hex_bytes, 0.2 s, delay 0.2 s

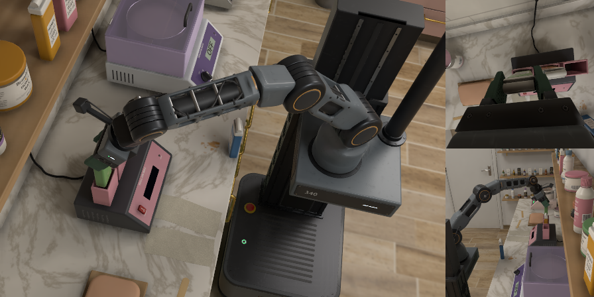R -160 949 626, -54 83 11, 18 -1 98, 50. Camera 2097, 9 82 57, 99 -12 0

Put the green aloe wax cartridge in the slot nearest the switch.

7827FA8AA800800800928
